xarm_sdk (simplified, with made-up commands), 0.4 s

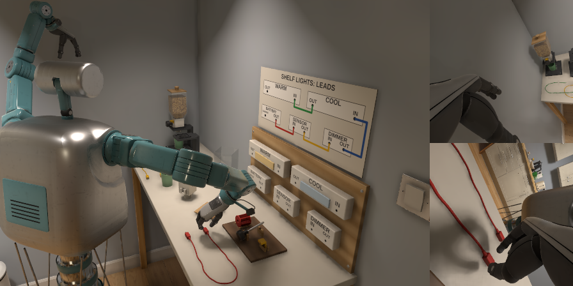R 163 -479 35, 30 30 -91, -70 71 0, 12, tips 15 27 124, 15 66 126, 6 44 74. L 480 342 585, 0 0 -100, -100 0 0, 96, tips 15 12 123, 21 -106 124, 4 -106 125. Base. Camera -745 -841 706, 88 32 -34, 34 -94 0
right.set_servo_cartesian([162.8, -478.6, 35.0, 179.9, 25.2, -135.5])
right.set_gripper_position(109)
right.move_thumb(14.8, 27.4, 124.1)
right.move_index(15.3, 66.0, 125.7)
right.move_middle(6.2, 43.6, 74.1)
left.set_servo_cartesian([479.9, 342.3, 584.8, 179.9, -0.2, -90.0])
left.set_gripper_position(850)
left.move_thumb(15.1, 12.0, 123.1)
left.move_index(21.2, -105.7, 124.2)
left.move_middle(4.1, -106.2, 125.3)
base.move(0.0, 0.0, 0.0)

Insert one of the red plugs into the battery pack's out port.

right.set_servo_cartesian([162.5, -477.7, 14.3, 179.9, 25.1, -135.4])
right.set_gripper_position(46)
right.move_thumb(14.8, 31.4, 124.1)
right.move_index(15.3, 60.0, 125.7)
right.move_middle(6.2, 43.5, 74.2)
left.set_servo_cartesian([479.7, 342.4, 584.9, 179.9, -0.2, -90.0])
base.move(-0.2, 0.0, 0.0)
